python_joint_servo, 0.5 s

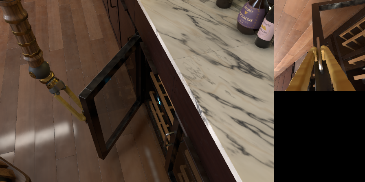R joints -76 55 126 76 -42 1, 385 616 513, 67 -1 -74, 1 100 0, 9. Camera 976 161 1530, -32 55 -77, 87 49 -1
arm.servo_j([-1.331, 0.956, 2.206, 1.320, -0.739, 0.023])
arm.gripper.move(0.009)

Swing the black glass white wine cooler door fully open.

arm.servo_j([-1.331, 0.954, 2.208, 1.313, -0.739, 0.032])
arm.gripper.move(0.035)
